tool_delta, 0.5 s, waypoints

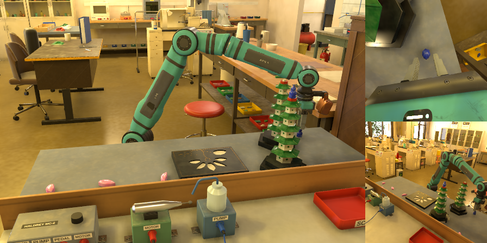R 536 561 1368, 0 100 0, 6 0 100, 36. Camera 619, 0 37 93, 100 0 0

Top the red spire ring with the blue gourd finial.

R501500541500500499500
